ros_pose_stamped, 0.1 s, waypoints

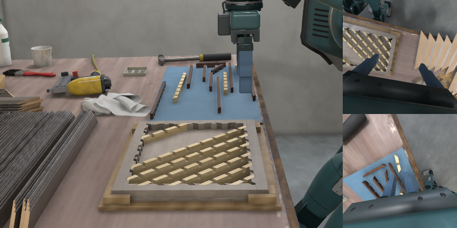R 286 -730 116, 0 -1 -100, -97 23 0, 22. L 328 419 266, 0 -1 -100, 1 100 -1, 110. Base. Camera 380 1407 516, 8 -95 -30, -100 -7 -4
right_pose: {position: {x: 0.2855, y: -0.7297, z: 0.1162}, orientation: {x: 0.620, y: -0.785, z: 0.002, w: 0.001}}
right_gripper: {position: 0.0220}
left_pose: {position: {x: 0.3280, y: 0.4194, z: 0.2662}, orientation: {x: 0.004, y: 1.000, z: -0.004, w: 0.001}}
left_gripper: {position: 0.1100}
base: {forward: 0.0000, left: 0.0000, turn_left: 0.000}

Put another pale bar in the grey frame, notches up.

right_pose: {position: {x: 0.2848, y: -0.7293, z: 0.1169}, orientation: {x: 0.620, y: -0.785, z: 0.002, w: 0.002}}
left_pose: {position: {x: 0.3278, y: 0.4188, z: 0.2654}, orientation: {x: -0.001, y: 1.000, z: 0.000, w: 0.000}}
base: {forward: 0.0000, left: -0.0114, turn_left: 0.000}
